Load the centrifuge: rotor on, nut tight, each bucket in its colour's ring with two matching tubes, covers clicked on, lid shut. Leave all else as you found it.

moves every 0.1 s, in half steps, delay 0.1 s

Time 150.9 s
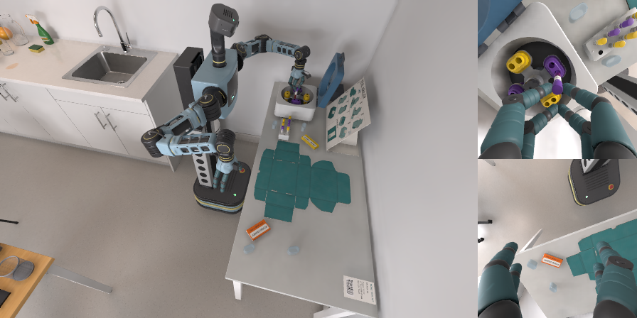C553 R485702382500600500556500583112t519434631i519566631m481566631r481434631e414669400 L586719564500600500422500437010t519513630i519487630m481496630r481507630e532676617

L498530501
L496540501
L498550501
L498558501
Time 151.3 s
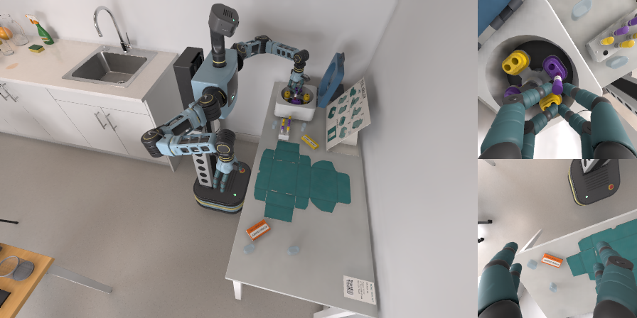C553 R485702382500600500556500583112t519434631i519566631m481566631r481434631e414669401 L586725564501600501423501436010t519513630i519487630m481496630r481507630e532677617

L498560501
L498552501
L496538501
L498522501
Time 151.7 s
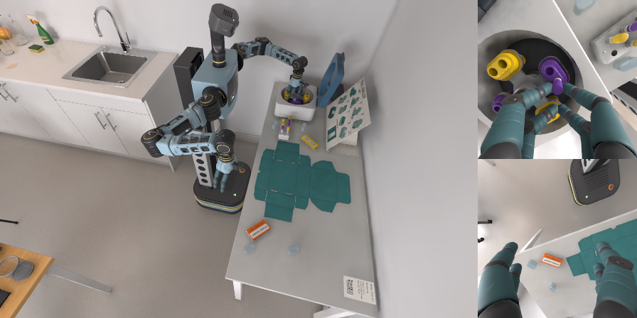C553 R485702382500600500556500583112t519434631i519566631m481566631r481434631e414669401 L586734564501600501423501436010t519513630i519487630m481496630r481507630e531679617

hold
hold
hold
Lt500493498i500511496m500511495r500489495
Lt500498499i500504498m500504498r500496498
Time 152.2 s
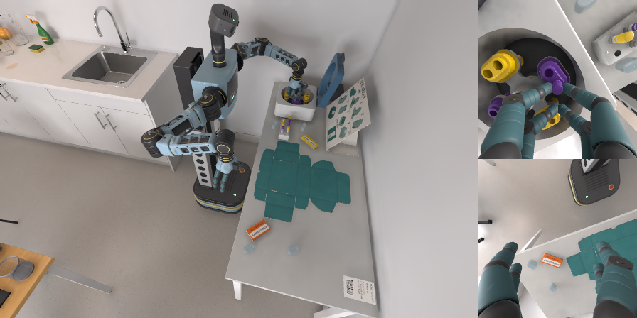C553 R485702382500600500556500583112t519434631i519566631m481566631r481434631e414669401 L586736564501600501423501436012t519514630i519486631m481495631r481508631e531680617

Lt500501500i500499500m500499500r500501500
Lt500503500i500497500m500497500r500503500
Lt500505500i500495500m500495500r500505500
Lt500509500i500492500m500486500r500511500
Lt500506500i500495500
Lt500501500i500498500r500508500
L498496501t500499501
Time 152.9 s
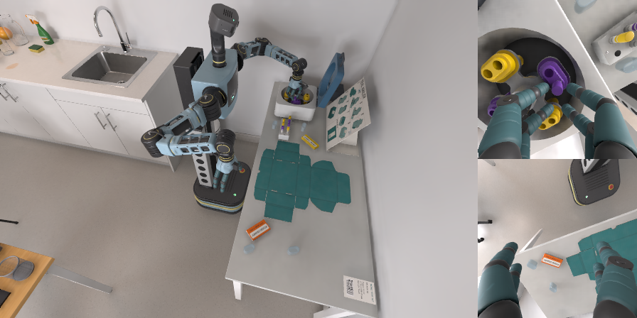C553 R485702382500600500556500583112t519434631i519566631m481566631r481434631e414669401 L586736564501600501423501436026t519522630i519479631m481484631r481516631e531680617

L498480501
L497462499500502500500m500499500
L493450485500506500500
L487452467500510500500
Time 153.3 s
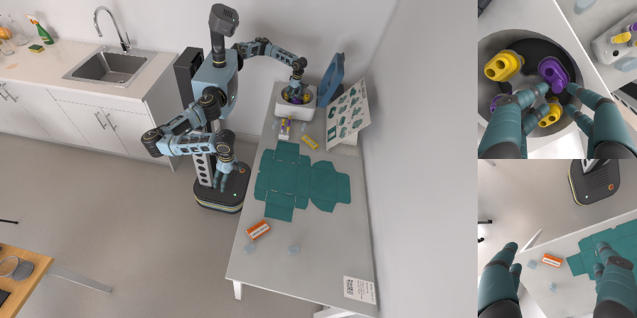C553 R485702382500600500556500583112t519434631i519566631m481566631r481434631e414669401 L586734563501600501423501437025t519521631i519479631m481480631r481520631e531679617

L479470437500518500500
L472494412498526501500
L467518397499530503500
L468534393498532501500
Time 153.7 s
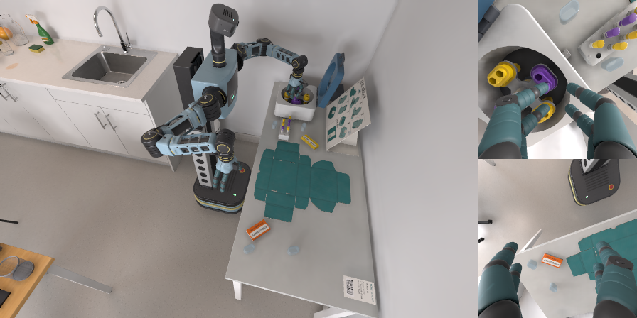C553 R485702382500600500556500583112t519434631i519566631m481566631r481434631e414669401 L583728555501600501417501444025t519521631i519479631m481480631r481520631e535681614

L468546399500532500500
L472552410500530500500
L478550434498524501500
L483542455498518501500
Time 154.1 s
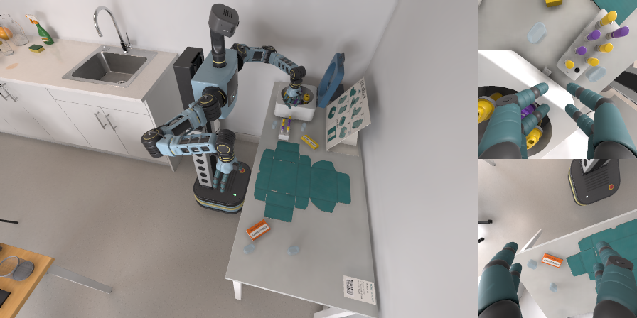C553 R485702382500600500556500583112t519434631i519566631m481566631r481434631e414669401 L579735538501600501408501460025t519521631i519479631m481480631r481520631e542688604

L490526478
hold
L497504499
hold
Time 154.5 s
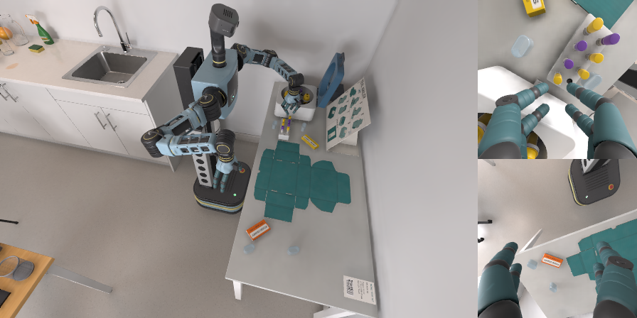C553 R485702382500600500556500583112t519434631i519566631m481566631r481434631e414669401 L577741532500600500406500467025t519521631i519479631m481480631r481520631e543691600

hold
hold
L499516503
L499534503
L499546503
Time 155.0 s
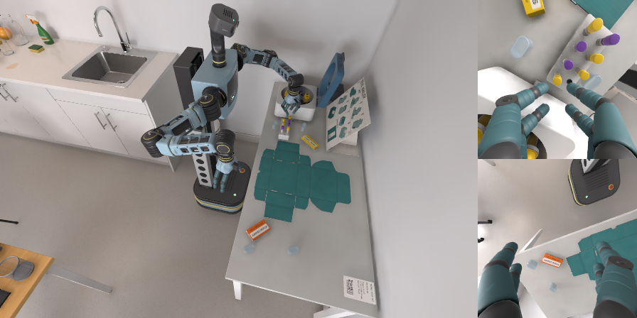C553 R485702382500600500556500583112t519434631i519566631m481566631r481434631e414669401 L577741532500600500406500467025t519521631i519479631m481480631r481520631e543691600

L499544503
L498530501
hold
hold
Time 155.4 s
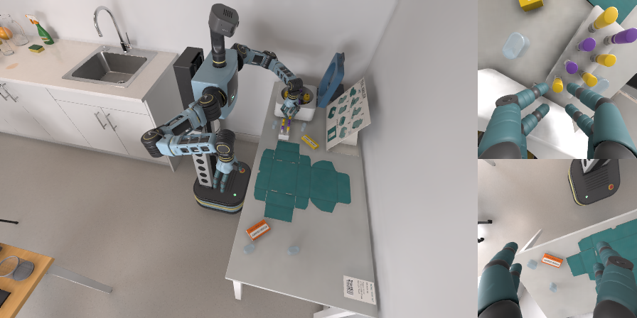C553 R485702382500600500556500583112t519434631i519566631m481566631r481434631e414669401 L577748532500600500406500467025t519521631i519479631m481480631r481520631e542693600

hold
hold
Lt500495500i500504500m500505500r500496500
hold
Lt500494500i500504500r500496500
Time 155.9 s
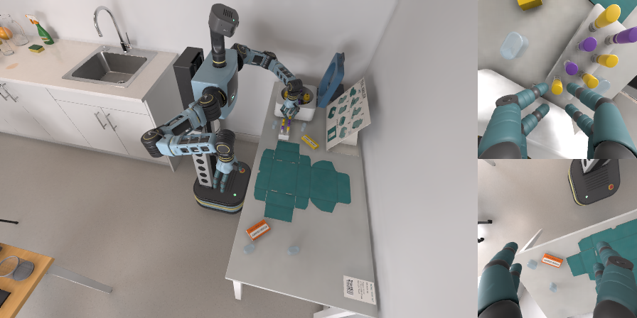C553 R485702382500600500556500583112t519434631i519566631m481566631r481434631e414669401 L577749532500600500406500467024t519520631i519480631m481480631r481520631e542694600

Lt500494500i500504500m500505500r500496500
Lt500494500i500504500m500505500r500496500
Lt500494500i500504500m500505500r500496500
Lt500500499i500499500m500505500r500496500
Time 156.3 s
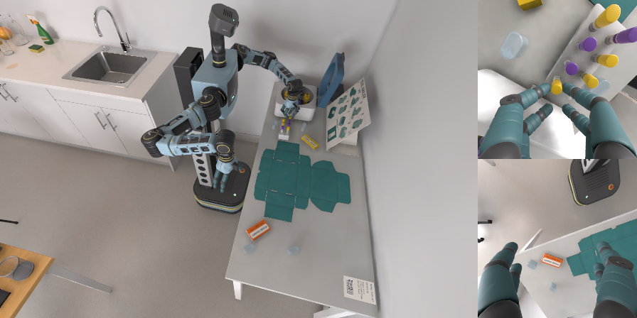C553 R485702382500600500556500583112t519434631i519566631m481566631r481434631e414669401 L577749532500600500406500467013t519513632i519484631m481486631r481515631e542694600

Lt500501499m500505500r500496500
Lm500505500r500496500
Lm500505500r500496500
Lm500504500r500496500
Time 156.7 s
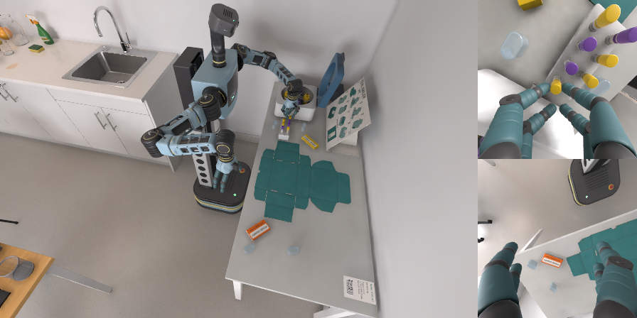C553 R485702382500600500556500583112t519434631i519566631m481566631r481434631e414669401 L577749532500600500406500467014t519513631i519483631m481492631r481510631e542694600

Lr500496500
Li500501500r500499500
Lt500495499i500508498m500507497r500494497
Lt500491497i500514495m500514493r500488494
Lt500489496i500517494m500517491r500484492
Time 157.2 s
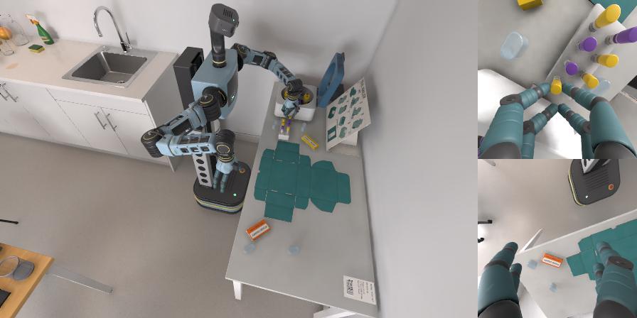C553 R485702382500600500556500583112t519434631i519566631m481566631r481434631e414669401 L577749532500600500406500467012t519512631i519484631m481495631r481507631e542694600

L499488503i500516493
L499468503
L499446503
L498430501
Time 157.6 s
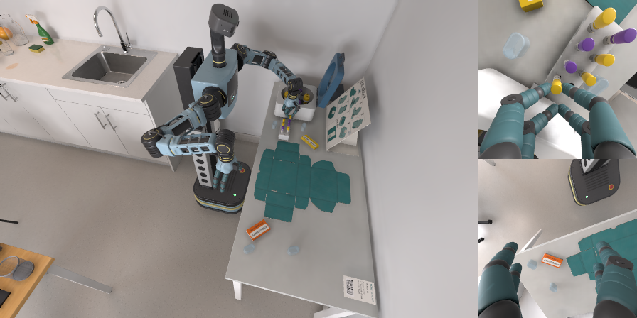C553 R485702382500600500556500583112t519434631i519566631m481566631r481434631e414669401 L577746532500600500406501467010t519511631i519485631m481496631r481507631e542693600

L498420501t500490495
L498418501
L499416503
L499416503
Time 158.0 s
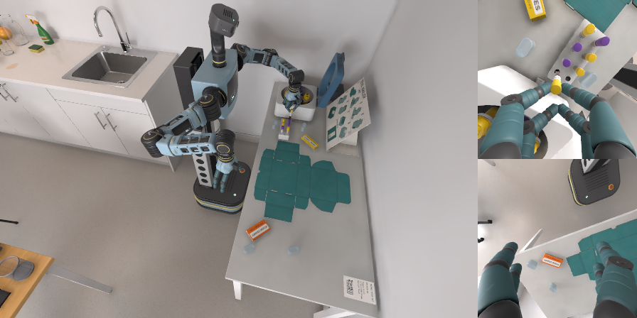C553 R485702382500600500556500583112t519434631i519566631m481566631r481434631e414669401 L577733532501600500406501467010t519511630i519485631m481496631r481507631e544689600

L500420513e513454508
L499424528
L500434557
L500446589
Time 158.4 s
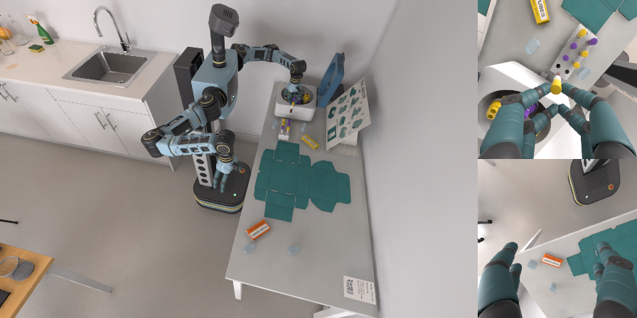C553 R485702382500600500556500583112t519434631i519566631m481566631r481434631e414669401 L577720534501600500406501467010t519511630i519485631m481496631r481507631e546683601

L501460614
L501470628
L501480633
L499492635
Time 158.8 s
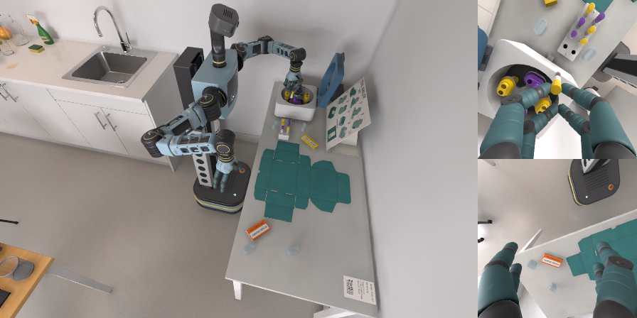C553 R485702382500600500556500583112t519434631i519566631m481566631r481434631e414669401 L577713552501600500406501467010t519511630i519485631m481496631r481507631e537676613

L501502633
L499512627
L500520606
L500528574
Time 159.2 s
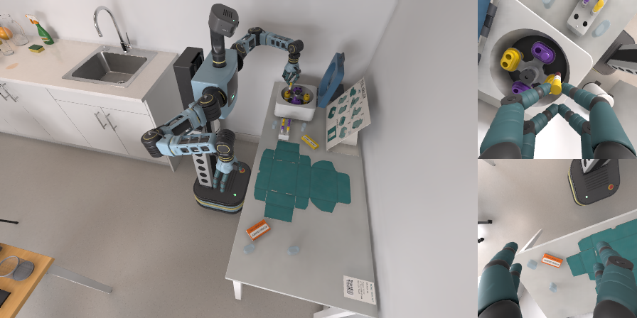C553 R485702382500600500556500583112t519434631i519566631m481566631r481434631e414669400 L577714574500600500406500467010t519511630i519485631m481496631r481507631e522668624

L500526542
hold
L498508507
hold
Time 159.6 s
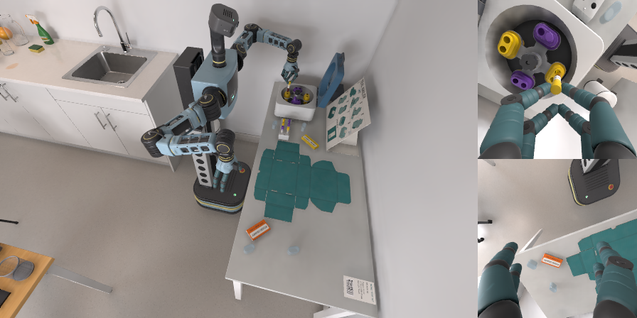C553 R485702382500600500556500583112t519434631i519566631m481566631r481434631e414669400 L577718581500600500406500467010t519511630i519485631m481496631r481507631e516664627

L498500501
hold
L498500501
L497508499503500495500
L495516497504502492500
L493522498
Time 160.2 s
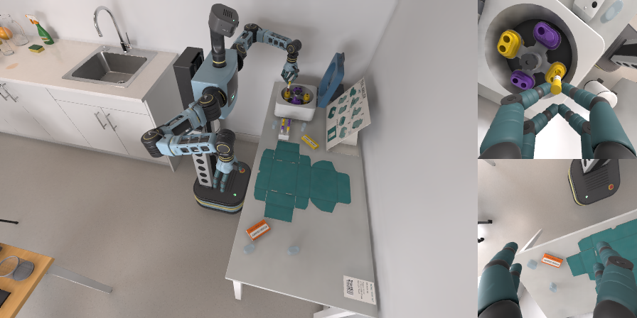C553 R485702382500600500556500583112t519434631i519566631m481566631r481434631e414669400 L577719581501600500406501467010t519511630i519485631m481496631r481507631e516664627

L496526499
L496538499
L498550501
L498558501
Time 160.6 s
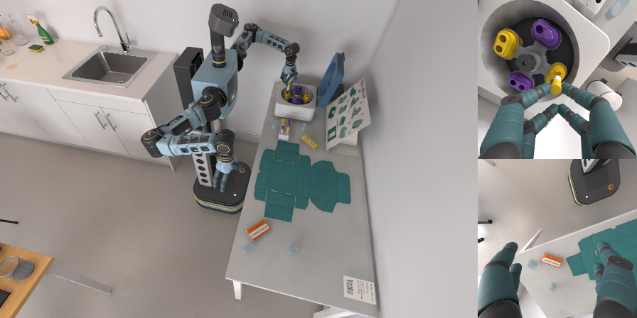C553 R485702382500600500556500583112t519434631i519566631m481566631r481434631e414669400 L577723581504600502405504468010t519511630i519485631m481496631r481507631e515663627

L498562501
L498554501
L498542501
L498524501
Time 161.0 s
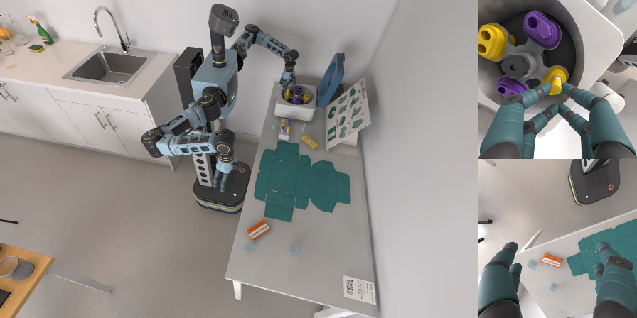C553 R485702382500600500556500583112t519434631i519566631m481566631r481434631e414669400 L577733581503600502405504468010t519511630i519485631m481496631r481507631e516665627

hold
hold
hold
hold
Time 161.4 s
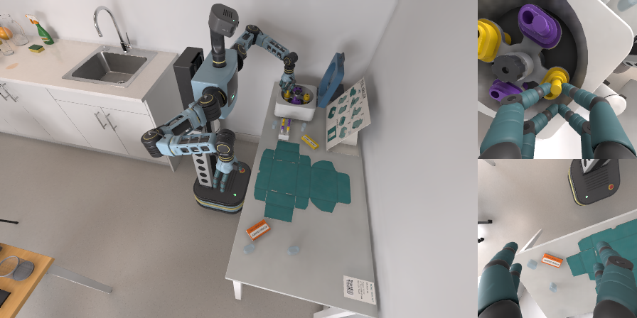C553 R485702382500600500556500583112t519434631i519566631m481566631r481434631e414669400 L577736581504600502405504468011t519512630i519484631m481495631r481507631e516666627

Lt500495498i500508497m500508496r500492496
Lt500499500i500501500m500499500r500499500
Lt500502500i500498500m500498500r500502500
Lt500504500i500496500m500496500r500504500
Lt500509500i500492500m500487500r500512500
Lt500509500i500492500m500486500
Lt500505501i500497500r500509500
Li500502500
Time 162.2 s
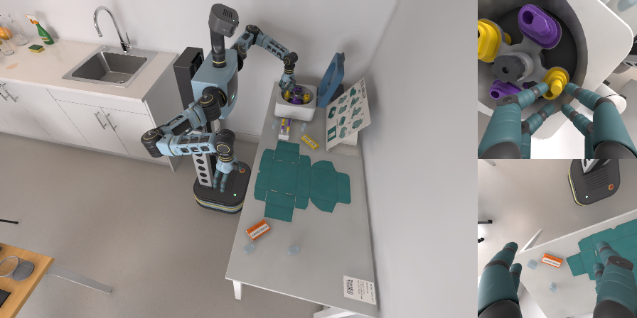C553 R485702382500600500556500583112t519434631i519566631m481566631r481434631e414669400 L577736581504600502405504468026t519520630i519478631m481485631r481516631e516666627

L497488499
L497466499
L497450484500498500500
L490450459500496500500
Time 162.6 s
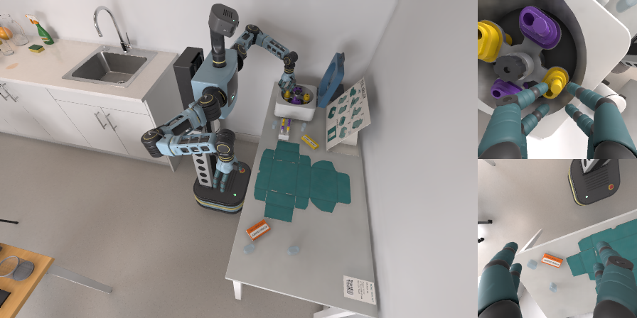C553 R485702382500600500556500583112t519434631i519566631m481566631r481434631e414669400 L577734581504600502405504468026t519521631i519479631m481479631r481520631e516665627

L483466424498492501500
L477488394499490503500
L474508374499488503500
L473520365499488503500
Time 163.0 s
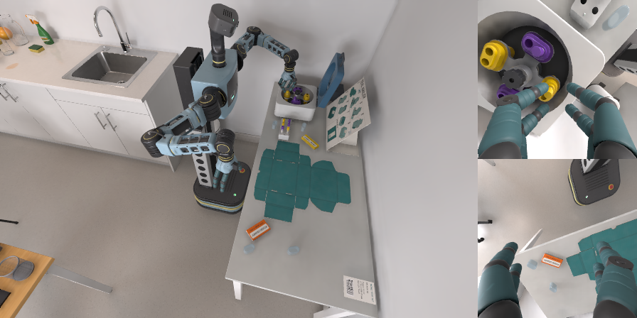C553 R485702382500600500556500583112t519434631i519566631m481566631r481434631e414669400 L575728571503600501407504464025t519521631i519479631m481479631r481520631e520668625

L470524362499488503500
L470526360497488503500
L469532365496488501500
L472538372496488501500e563560411
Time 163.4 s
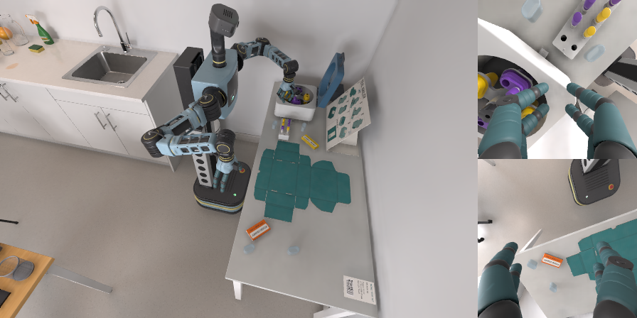C553 R485702382500600500556500583112t519434631i519566631m481566631r481434631e414669400 L570732548501600502409502458025t519521631i519479631m481479631r481520631e534681614

L474542391498490501500
L480538416498492501500
L486528446
L491516473
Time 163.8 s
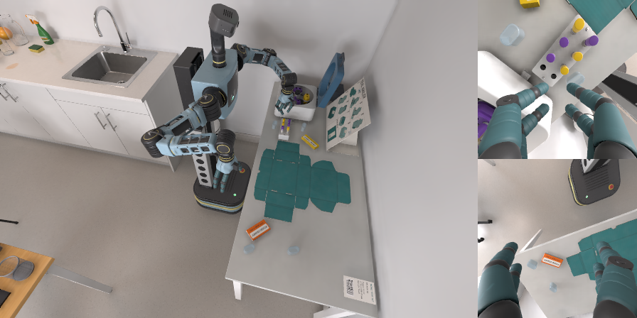C553 R485702381500600500556500583112t519434631i519566631m481566631r481434631e414669400 L566738528500600501412501452025t519521631i519479631m481479631r481520631e543691601

hold
hold
hold
hold
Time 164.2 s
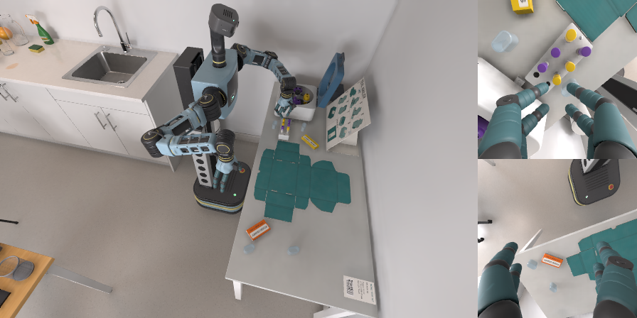C553 R485702382500600500556500583112t519434631i519566631m481566631r481434631e414669401 L565740525500600500413500452025t519521631i519479631m481479631r481520631e544692598

L499518503
L499536504
L499548504
L501546504498500501500
L499532503
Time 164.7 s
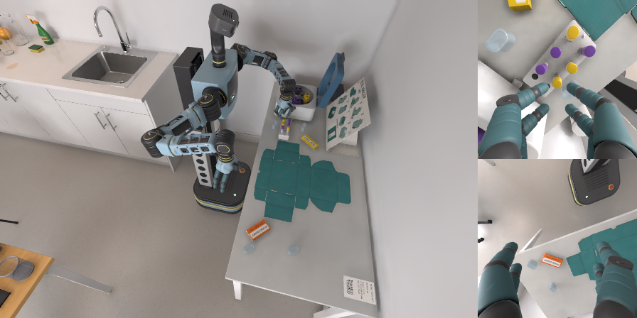C553 R485702382500600500556500583112t519434631i519566631m481566631r481434631e414669401 L566745525500600500413500452025t519521631i519479631m481479631r481520631e543694598

hold
hold
hold
hold
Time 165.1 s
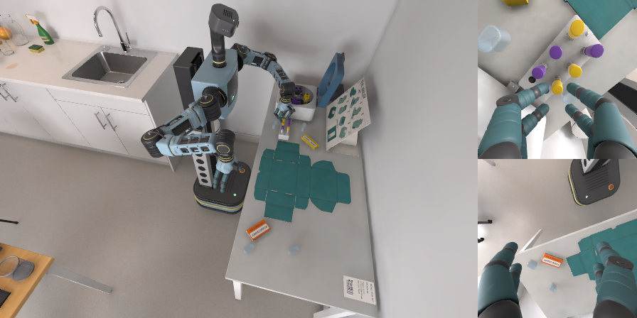C553 R485702382500600500556500583112t519434631i519566631m481566631r481434631e414669401 L566749525500600500412500452025t519521631i519479631m481479631r481520631e543695598

Lt500494500i500505500m500505500r500495500
hold
Lt500494500i500505500m500505500
Lt500494500i500505500m500505500r500495500
Lt500494500i500505500m500505500r500495500
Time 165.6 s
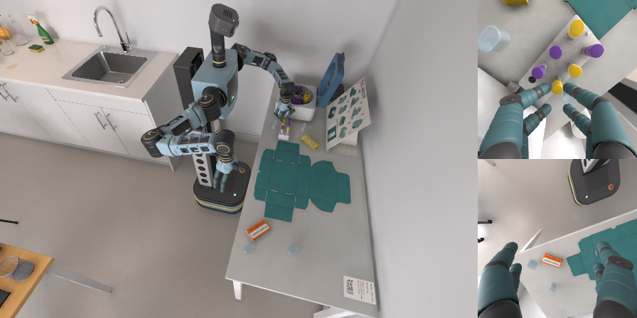C553 R485702382500600500556500583112t519434631i519566631m481566631r481434631e414669401 L566749525500600500412500452015t519515631i519484631m481484631r481516631e543695598

Lt500499500i500501500m500505500
Li500500499m500505500r500495500
Lm500505500r500495500
Lm500505500r500495500
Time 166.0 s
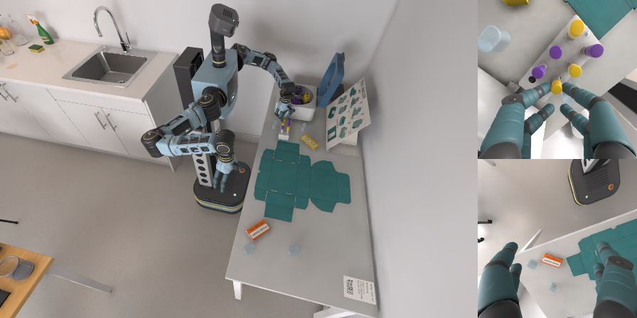C553 R485702382500600500556500583112t519434631i519566631m481566631r481434631e414669400 L566749525500600500412500452013t519514632i519484632m481489631r481511631e543695598

Li500501500m500505500r500495500
Lt500497499m500502499r500499499
Lt500493498i500508498m500507497r500494497
Lt500490496i500514495m500512494r500488494
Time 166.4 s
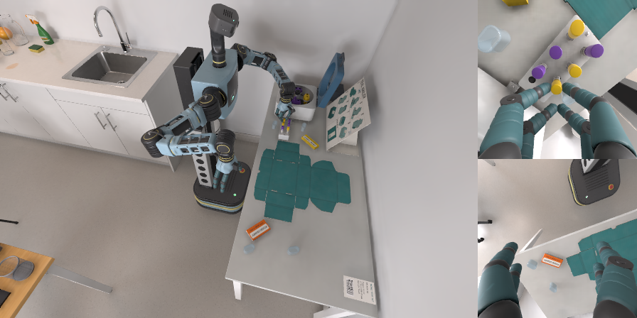C553 R485702382500600500556500583112t519434631i519566631m481566631r481434631e414669401 L566749525500600500412500452014t519513632i519484631m481493632r481507631e543695598

Lt500489495i500518492m500515492r500485492
L499486503
L499466503t500490496i500518492m500515492
L501442504i500517493r500486493
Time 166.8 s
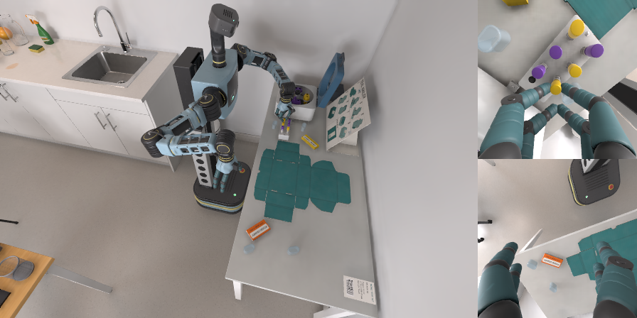C553 R485702382500600500556500583112t519434631i519566631m481566631r481434631e414669401 L566749525500600500412500452010t519511631i519485631m481495630r481506630e543695598

L502426506
L511410515500502500500
L522398528500504500500
L536392545500508500500
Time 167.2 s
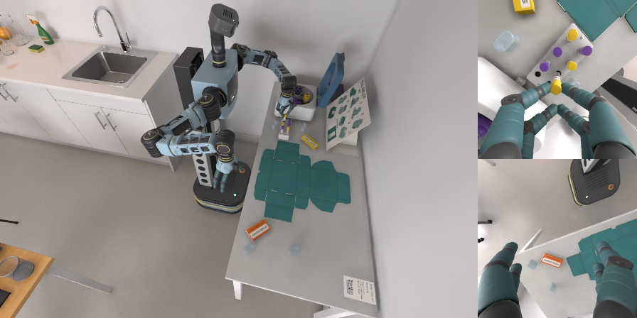C553 R485702382500600500556500583112t519434631i519566631m481566631r481434631e414669401 L566738526500600499412500452010t519511631i519485631m481495630r481506630e544691599

L548392560501508502500
L562406576501510502500e495438535
L573424589501510502500e486442541
L580444600500510500500
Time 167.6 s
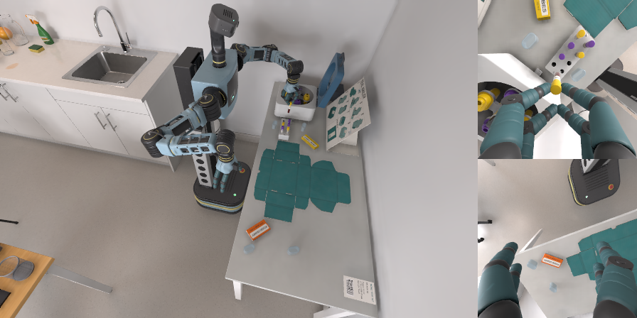C553 R485702382500600500556500583112t519434631i519566631m481566631r481434631e414669401 L574720534500600499410499456010t519511631i519485631m481495630r481506630e545683603

L585460606500508500500
L587472608502508499500
L590480611502508499500
L590488611501510497500
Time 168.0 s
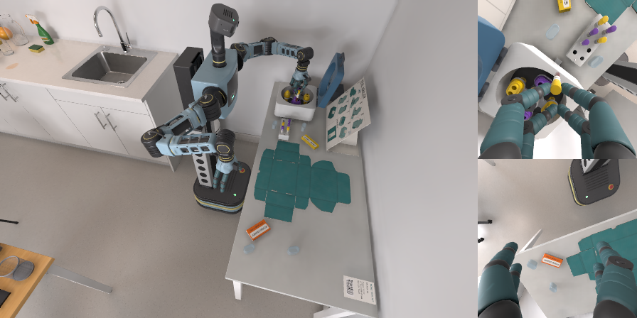C553 R485702382500600500556500583112t519434631i519566631m481566631r481434631e414669401 L588712551499600499408498461010t519511631i519485631m481495630r481506630e541676609

L590494611501510497500
L587504606501508497500
L580514598501506497500
L561528574
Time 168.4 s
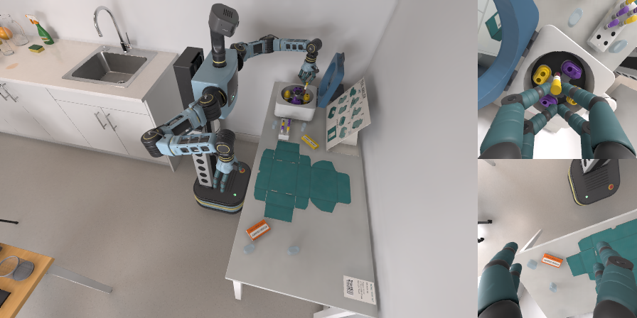C553 R485702382500600500556500583112t519434631i519566631m481566631r481434631e414669401 L603711569499600499406498466010t519511631i519485631m481495630r481506630e541674610

L536542545
L515542520
L503530508
hold
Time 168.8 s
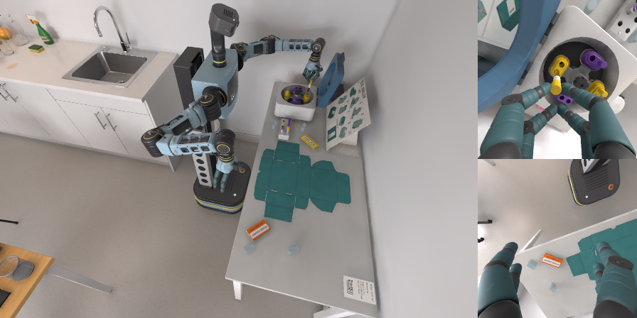C553 R485702382500600500556500583112t519434631i519566631m481566631r481434631e414669401 L611717579499600499406499467010t519511631i519485631m481495630r481506630e542675609

hold
hold
hold
L497508497503500497500
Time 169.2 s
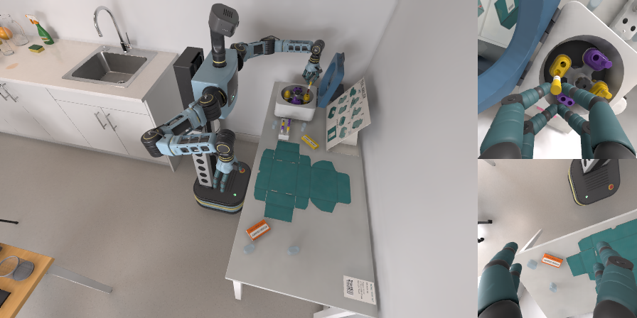C553 R485702382500600500556500583112t519434631i519566631m481566631r481434631e414669401 L611718579500600499406500467010t519511631i519485631m481495630r481506630e542675609

L494518494504500494500i500518492
L494524494
L495528497
L496538499
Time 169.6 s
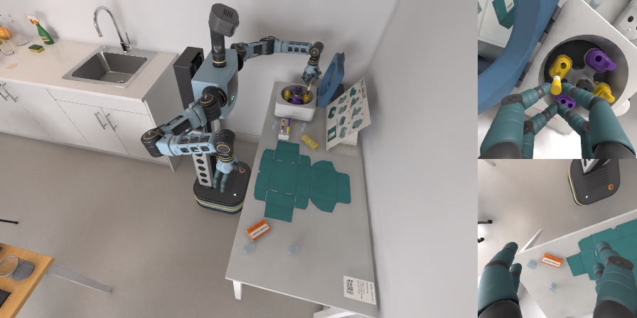C553 R485702382500600500556500583112t519434631i519566631m481566631r481434631e414669401 L611721578502600501406502467010t519511631i519485631m481495630r481506630e541676610

L498550501
L498558501
L498562501
L498552501
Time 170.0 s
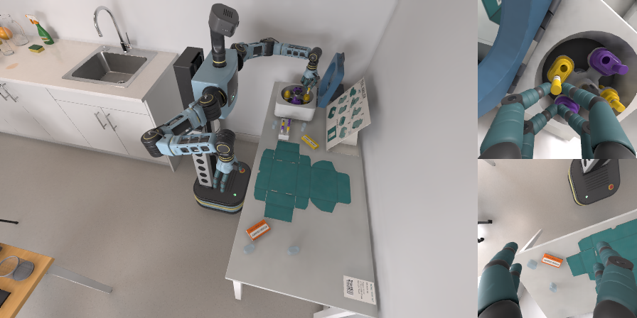C553 R485702382500600500556500583112t519434631i519566631m481566631r481434631e414669401 L611730578502600501406502467010t519511631i519485631m481495630r481506630e540678610

L496540501
L498524501
hold
hold
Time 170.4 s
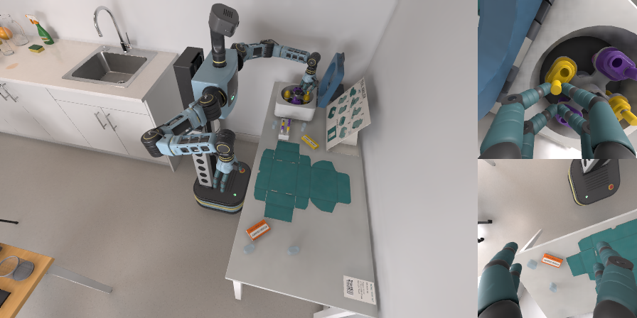C553 R485702382500600500556500583112t519434631i519566631m481566631r481434631e414669401 L611736578502600501406502467010t519511631i519485631m481495630r481506630e540680610

hold
Lt500493497i500513494m500511494r500489495
Lt500498499i500505498m500504498r500496498
Lt500501500i500499500m500499500r500501500
Lt500503500i500497500m500497500r500503500
Lt500505500i500495500m500495500r500505500
Lt500509500i500490500m500487500r500512500
Lt500507500i500494500
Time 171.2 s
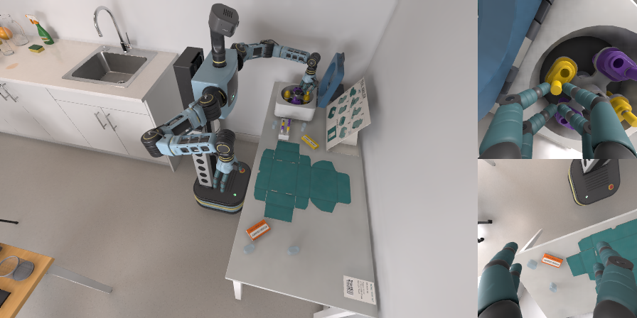C553 R485702382500600500556500583112t519434631i519566631m481566631r481434631e414669401 L611736578502600501406502467016t519515631i519482631m481492631r481509630e540680610

Lt500504500i500499500
L496494501i500503500r500505500
L498476501
L495456497
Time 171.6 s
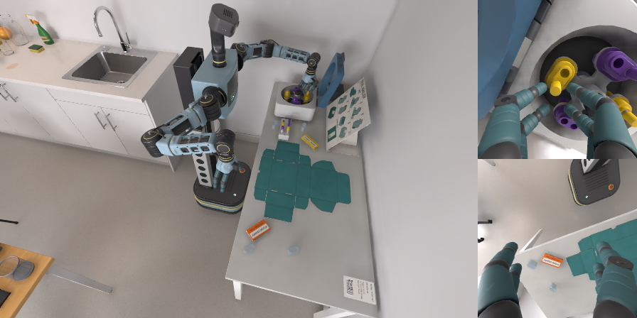C553 R485702382500600500556500583112t519434631i519566631m481566631r481434631e414669401 L611736578502600501406502467027t519521631i519478631m481480631r481519630e540680610

L485448480
L468452456
L450468426
L436484404499500503500
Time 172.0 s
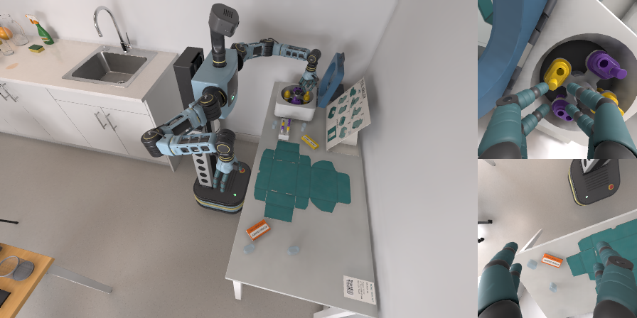C553 R485702382500600500556500583112t519434631i519566631m481566631r481434631e414669401 L609729575503600501406503467025t519521631i519479631m481480631r481521631e540678610

L427496390
L423502385
L420512383
L421522385499500503500
